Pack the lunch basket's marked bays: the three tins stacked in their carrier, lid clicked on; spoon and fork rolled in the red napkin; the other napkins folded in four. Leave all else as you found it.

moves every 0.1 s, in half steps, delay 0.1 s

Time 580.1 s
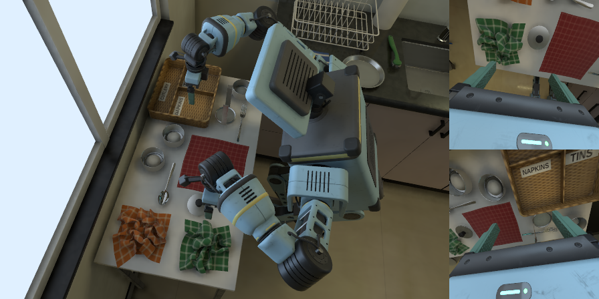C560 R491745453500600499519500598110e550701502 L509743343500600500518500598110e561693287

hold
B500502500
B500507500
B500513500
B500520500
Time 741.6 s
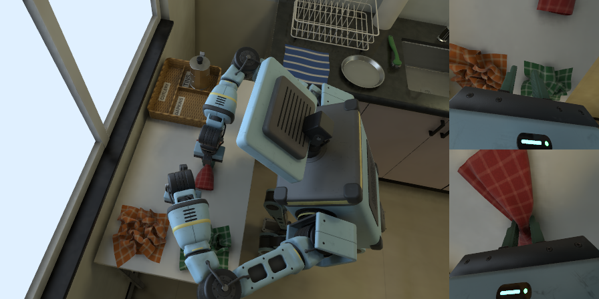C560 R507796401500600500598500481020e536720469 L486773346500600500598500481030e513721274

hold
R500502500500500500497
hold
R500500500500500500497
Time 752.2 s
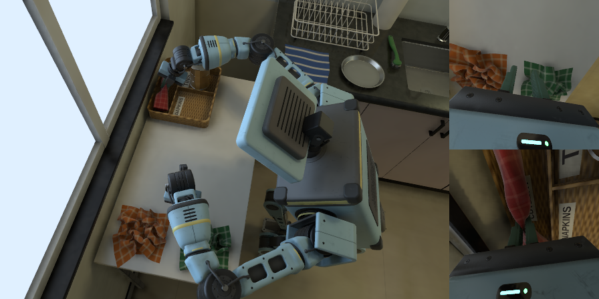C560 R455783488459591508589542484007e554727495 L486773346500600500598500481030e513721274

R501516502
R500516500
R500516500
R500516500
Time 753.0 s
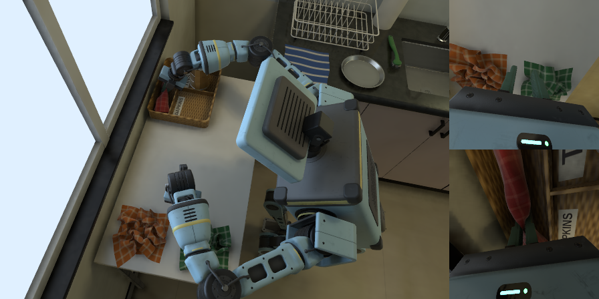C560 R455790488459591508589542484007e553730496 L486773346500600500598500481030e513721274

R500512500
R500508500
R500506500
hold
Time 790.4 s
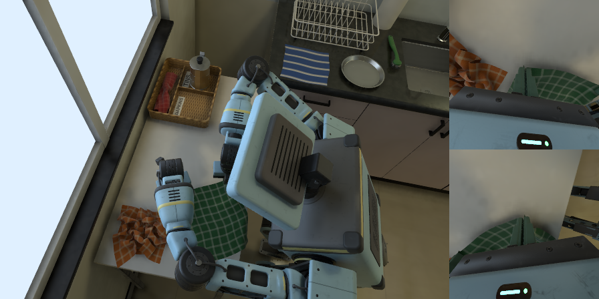C560 R524787380500600500600500509002e543713452 L476784363499600501590500543002e498724288

R488482514502468499500 L496454501506478507500
R486482515502468499500 L494458502509478508500
R486480517502468499500 L496462501511478507500
R485478521502470501500 L497464503511478507500
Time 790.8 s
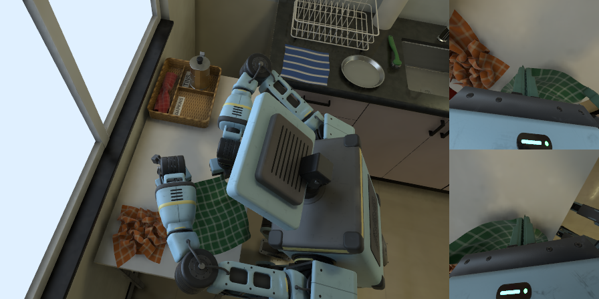C560 R521783383500600501595500532002e545713454 L475774363493600507582502557002e499719284

R484474522503470503500 L499466502509480508500
R481470527507470504500 L499466502509480510500
R478466530511470507500 L499466502511480509500
R472462533511472509500e519478507 L499466502511480509500e508474485
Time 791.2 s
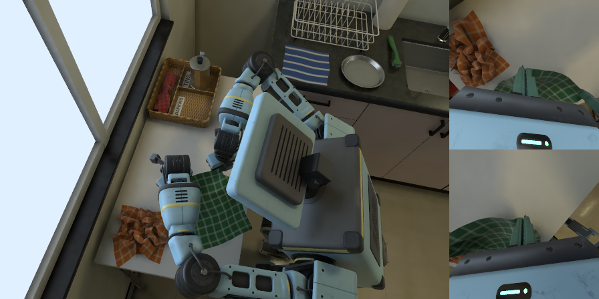C560 R516777389495600505585501553002e548711456 L475767363485598513572502569002e500715281

R471458536512474511500 L499466502511480509500e509472489
R470456538514474512500 L499464504509480510500
R468456539514474512500e517496514 L497464505510480512500
R468456539514474511500e511510516 L497464505510480512500
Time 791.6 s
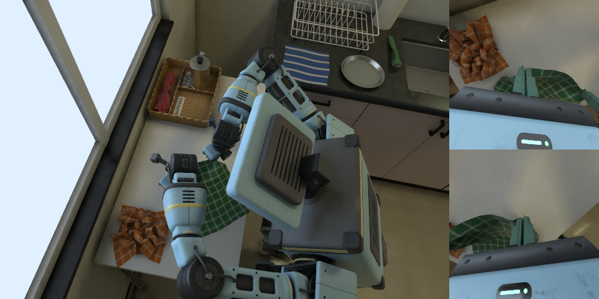C560 R510767397485598512572502569002e552708459 L474759364475595517561502579002e502709279

R470456538514474511500 L495464504510480512500
R467454537514474512500 L493462506508482514500
R467454535513476515500 L493460506509482516500
R462452532511476517500 L494460508509482516500
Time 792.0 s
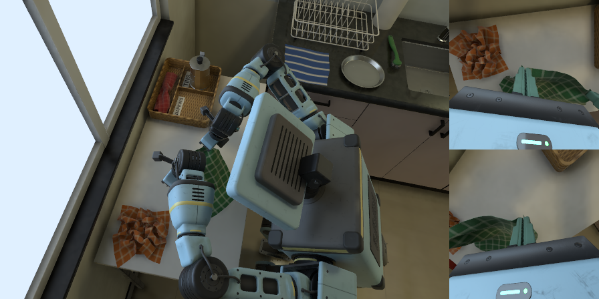C560 R503758405473595518558501582002e556708462 L473751365463591519549501587002e504704278

R459452531512476519500 L492460509507484517500
R456450528510478520500e512506511 L490460509507484517500
R457448525511480522500e510512514 L492460509507484517500
R456448526509480522500e514506512 L490460507507484517500e503492511
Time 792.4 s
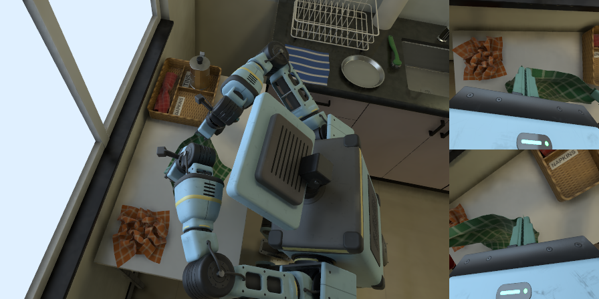C560 R494747411456588519543502590002e559709465 L471742367449584519537502593002e507699280

R455448524509480522500e517504514 L490458507508484519500e496506514
R455448524509478522500e510514514 L490458507508484519500e498506515
R455448524509480522500e508520514 L490458507506484519500e503496518
R454446522509482522500 L484452509506486519500e506492519
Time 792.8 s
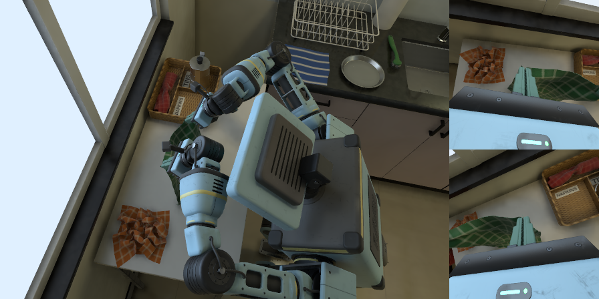C560 R484735416440578516528502596002e561711467 L469733369436575516526501597002e507699283

R456446521509484522500 L480452508507488517500e501498518
R455446516506488521500 L473454506505492515500e503498516
R455448511505494517500 L469458507504496513500
R464460507503498511500 L473466506503498511500
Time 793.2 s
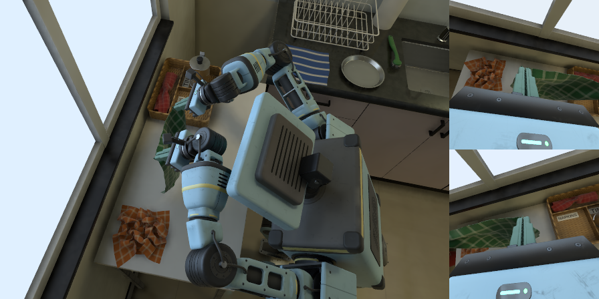C560 R474724420428568515520500598002e562710467 L464723371427567515520500598002e508698286

R476470505503500510500 L480476504502500508500
R488484502 L490488503
hold
hold
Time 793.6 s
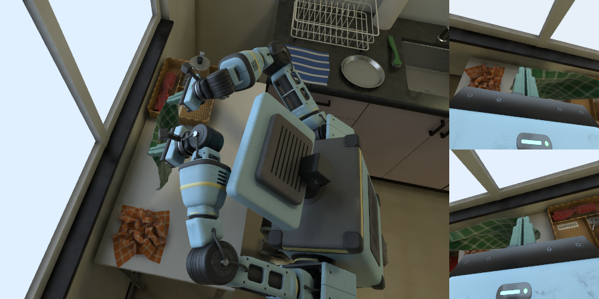C560 R471720421425564515520499598002e561709466 L461720371425565515520500598002e508698287

hold
hold
hold
hold
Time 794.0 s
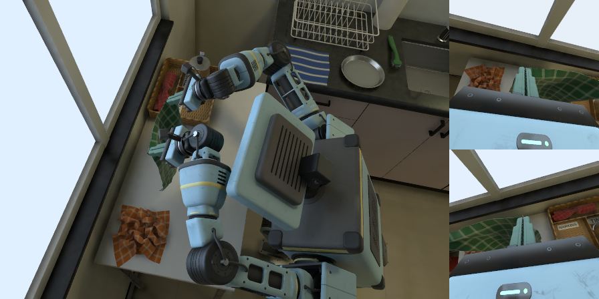C560 R471720421425564515520500598002e561709466 L461720371425564515520500598002e508698287

hold
hold
hold
R500500500498498501500
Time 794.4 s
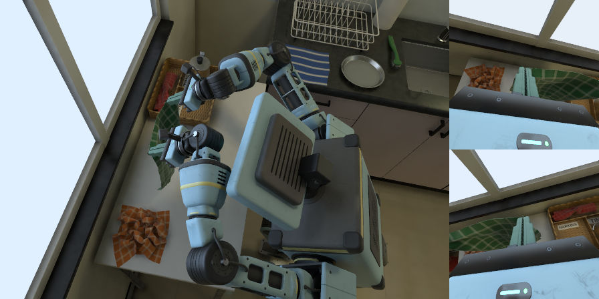C560 R471720421425564515520500598002e561709466 L461720371425565515520500598002e508698287

hold
R501500502500500500500
hold
hold
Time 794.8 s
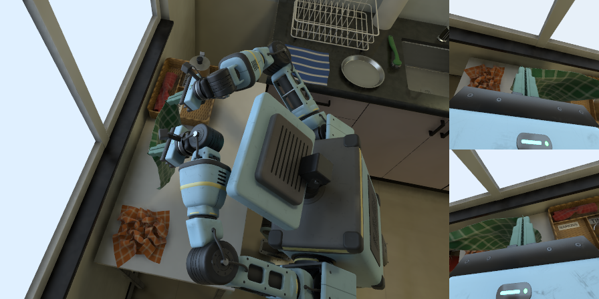C560 R471720421425564515519500598002e561710467 L461720371425565515520500598002e508698287

hold
hold
hold
hold
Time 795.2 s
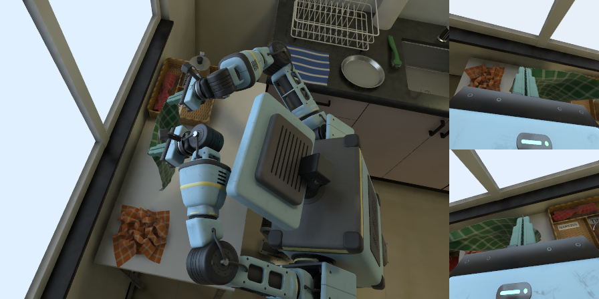C560 R471720421425564515519500598002e561710467 L461720371425565515520500598002e508698287

hold
hold
hold
hold
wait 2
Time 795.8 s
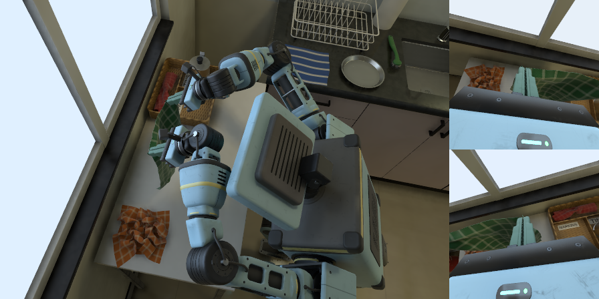C560 R471720421425564515519500598002e561710467 L461720371425565515520500598002e508698287

hold
hold
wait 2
R510514497499500496500 L510514497499498496500
R520530496498500492500 L520530496498498492500
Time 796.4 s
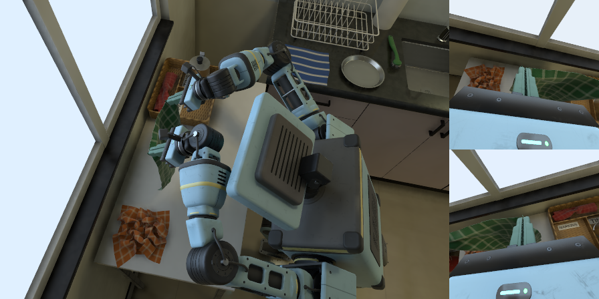C560 R472721421426565515519500598002e561710467 L462721371426565515519500598002e508698287

R530544495498500488500 L531544493497500489500
R539552492497500484500 L541552492497500484500
R547554490496500480500 L547552490496500480500
R553550490496500478500 L552552491496500478500e494508495
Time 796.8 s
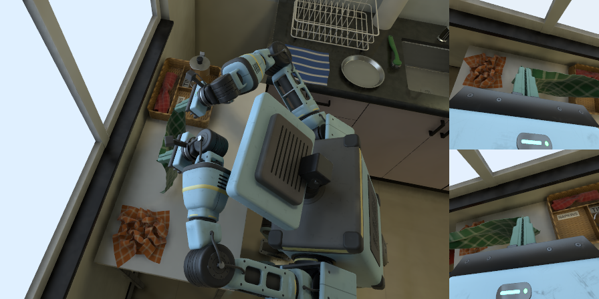C560 R480731419433573513519500598002e563713469 L470731369433573513519500598002e506701286

R555548490496500478500 L555550490496500478500
R555548490496500478500 L557546489496500478500
R555548490496500478500 L555546488496500478500
R555546490496500478500e510504505 L553546488496500478500
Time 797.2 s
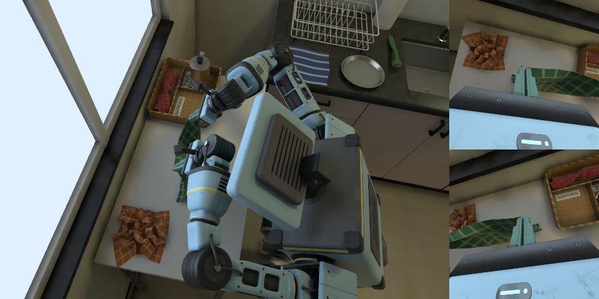C560 R492742417445583511519500598002e565715471 L482742367446583511519500598002e505704285

R555546490497500476500 L555548490495500476500
R557546489496500474500 L557548489494500475500
R557548489494500473500 L557546489494500473500e492520500
R557546489494500473500 L557546489494500473500e492520502
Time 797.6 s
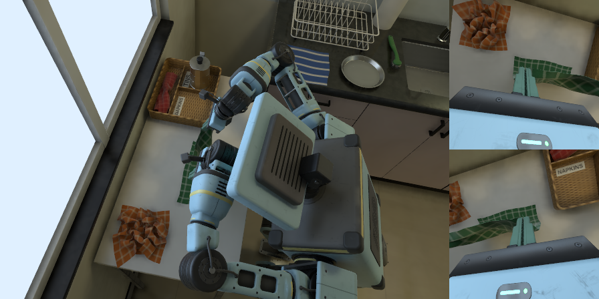C560 R504752414462592508520500598002e567717473 L494752365462592508520500598002e503708285

R557546489494500473500 L559546489494500473500e490526501
R555544488494500473500 L557544489494500473500e490526501
R543536491496500478500 L543536491496500478500
R530524495497500484500 L529524493497500484500
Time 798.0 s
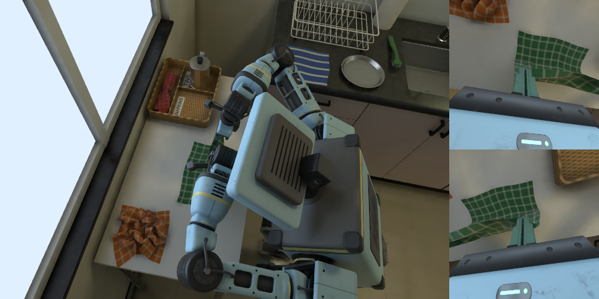C560 R516761412479598504520500598002e567719474 L506761362479598504520500598002e501713285

R516512497 L516512497
R506504498
hold
hold
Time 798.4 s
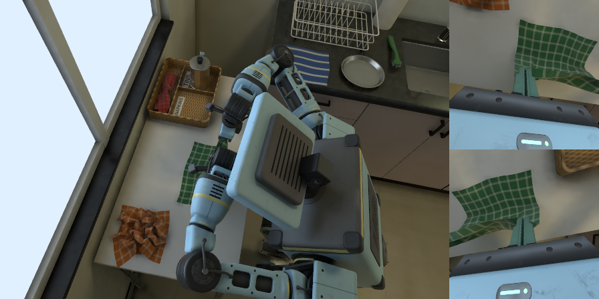C560 R518762412483598503520500598002e568720474 L508762362483598504520500598002e500715285

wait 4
R488506502499500498500 L490506501499500498500
R476516505498500494500 L478514504498500494500
R467524508500500492500 L465524508500498492500
R459530510499500490500 L459530510500500492500
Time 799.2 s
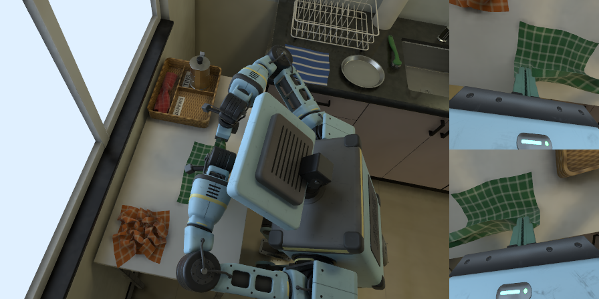C560 R513765413486599503520500598002e565722473 L504765363486599503519500598002e499717285

R457532511497500490500e475508487 L457534511497500490500
R459534510497500490500 L457534511497500490500
R461534508498500492500 L461536508499500490500
R462540507499500490500 L462538507500500492500
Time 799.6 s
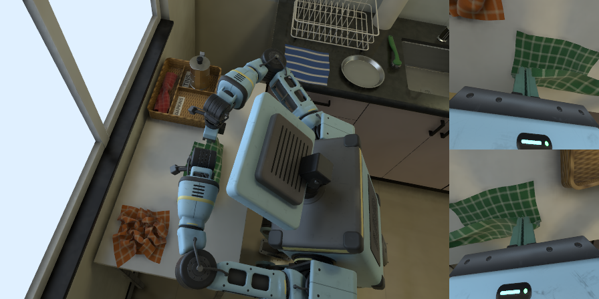C560 R504773415494600501520500598002e559724471 L495773365494600501519500598002e498724287

R462542507500500492500 L464540507500500492500
R466544506498500492500 L467544508498500492500
R470544505 L469546507498500494500
R473546506499500498500 L473546506e499518511
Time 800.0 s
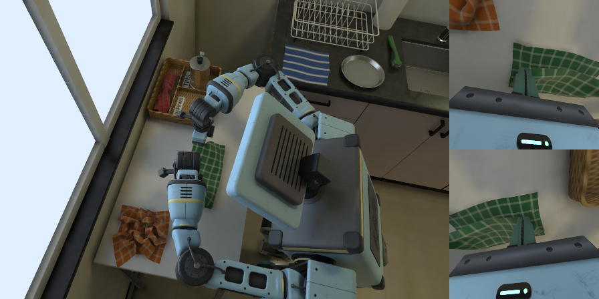C560 R497782416500600500520500598002e554729468 L487782367500600500520500598002e497731290

R480538504 L480538504
R488526502 L486526502
R494512502 L494512502
hold
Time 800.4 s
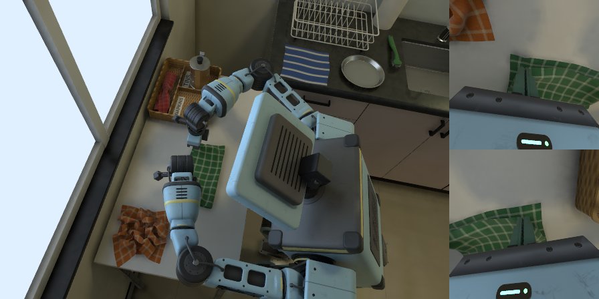C560 R494788417500600500520500598002e552732467 L484788367500600500520500598002e497733291

hold
R500500500 L500500500
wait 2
R494506502 L496508501
R490514503 L490516503
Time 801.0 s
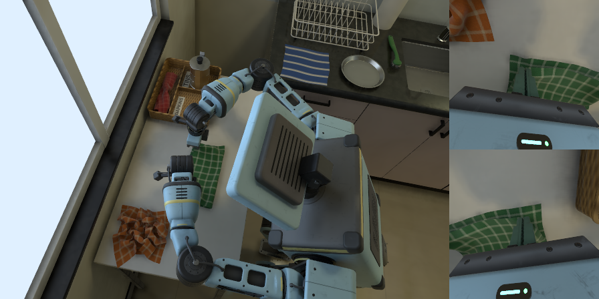C560 R494788417500600500520500598002e552732467 L484788367500600500520500598002e497733291

R486524502 L486524502
R486530502e492506494 L484528503
R489526503 L489526503
R494518502 L494518502
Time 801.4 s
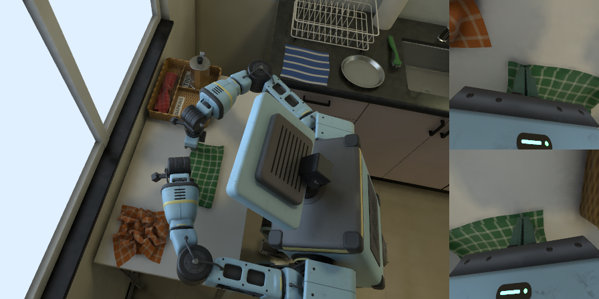C560 R491794417500600500520500598002e550733466 L481793368500600500520500598002e497736292

L498510501
hold
R500500500
hold
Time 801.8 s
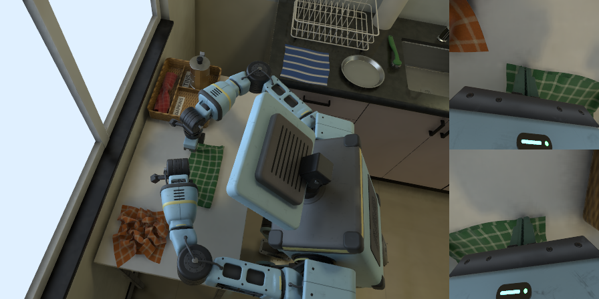C560 R491795418500600500520500598002e550734466 L481795368500600500520500598002e497737293

R500500500500500500508 L500500500500500500510
R501500504 L499500496500500500508
R500500508500500500517 L500500492500500500516
R501500510 L498500488
R501500510500500500510 L497500489500498500520
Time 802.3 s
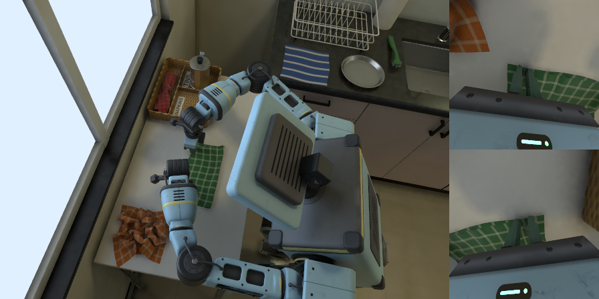C560 R491795419500600500520500598020e551734466 L481795367500600500520500598018e497737291

R503500510 L497500490
R503500510 L500500492
L500498494
R501498502
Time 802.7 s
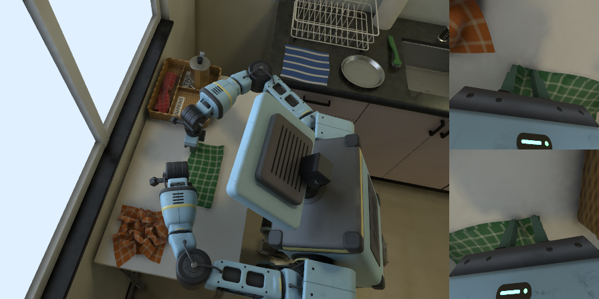C560 R491795421500600500520500598030e552734467 L480795365500600500519500598030e497737289

R498488501 L498490501
R498478501500500500503 L498478501500502500503
R498466501 L498464501
R498458501 L498458501
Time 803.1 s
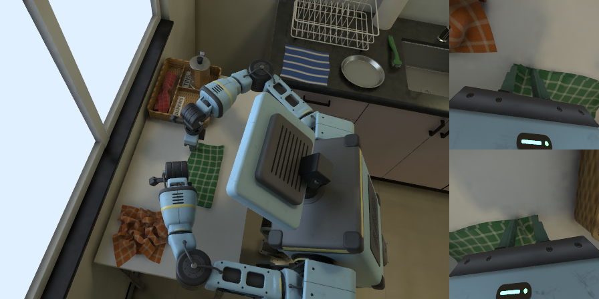C560 R491792421500600500520500598033e552733467 L480792365500600500520500598033e497735289

R498454501 L498456501
R498456501 L496456501
R498464501 L498464501
R498474501 L498476501e502482501
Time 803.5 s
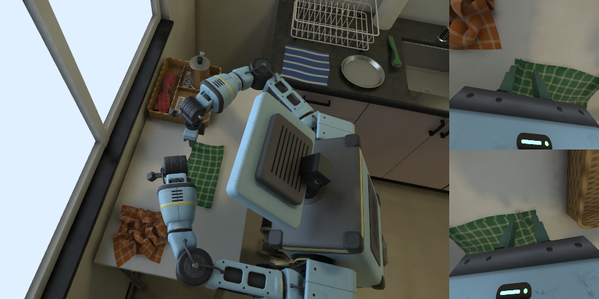C560 R490783421500600500520500598033e552729467 L479783365500600500520500598033e497731290

L498488501e502488499
L500496500e501492502
Re499492498 Le500500500
hold
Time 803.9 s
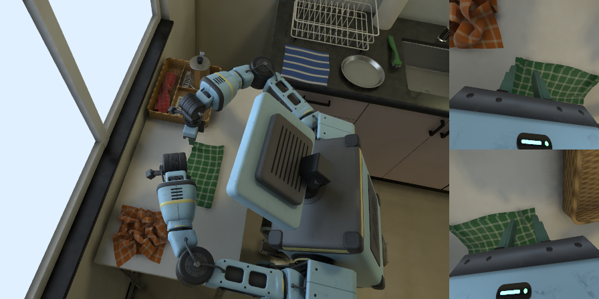C560 R490781421500600500520500598033e552728466 L479780365500600500520500598033e498729290

R500498500
hold
R499500498500500500503 L499500496
R502502487 L496496480
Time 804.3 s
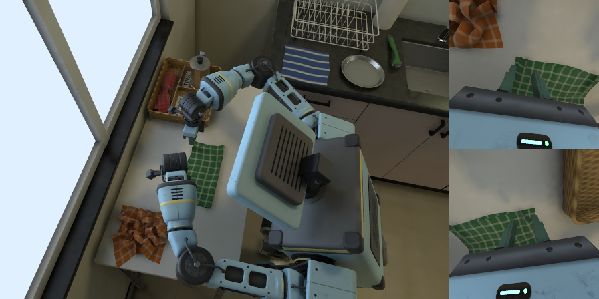C560 R490780421500600500520500598033e552727466 L479780365500600500520500598033e497729290

R506502471 L492492459
R510504455 L485490436
R511504447 L482486420e498490425
R512506444 L482486413
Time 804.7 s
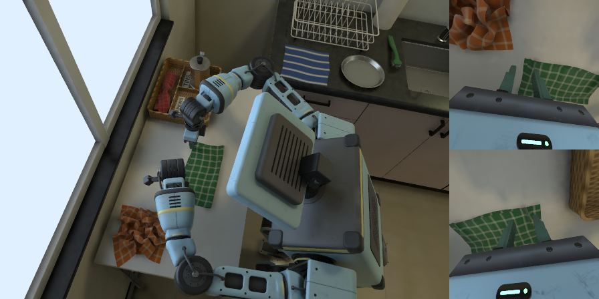C560 R492781414500600500520500598036e549727464 L477779354500600500520500598033e497728277

R512506442500500500503 L482486413
R512508442 L482490413
R512508444500500500503 L480494414
R516516447 L480502412e514500429
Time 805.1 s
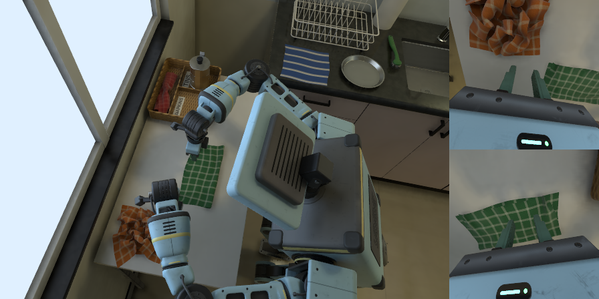C560 R494782402500600500520500598040e544727459 L473776336500600501520499598033e499729261

R519526451 L478506413
R519538459e485508486 L476510413
R517542468 L475512418
R509538483 L482512434
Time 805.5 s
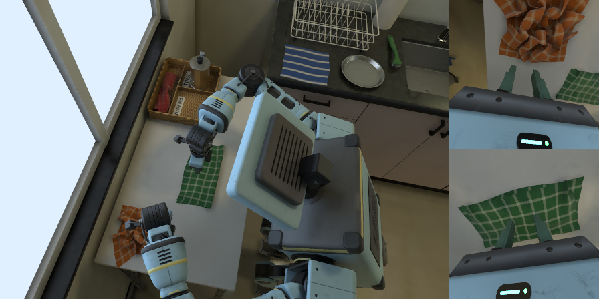C560 R498789392500600500520500598040e541729455 L468777317500600501520499598033e503730246

R505530494 L489506455
R500522500 L493502477
R501516502
R500514500
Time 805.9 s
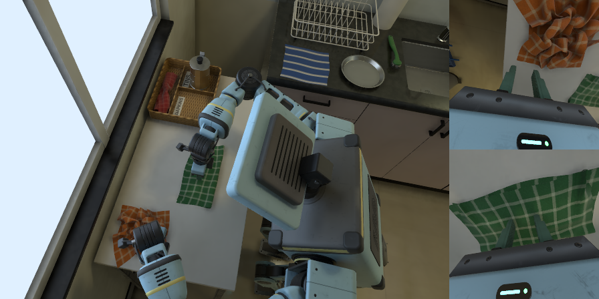C560 R499795390500600500520500598040e540732455 L466779308500600500520500598033e505731242

R500514500
hold
hold
hold
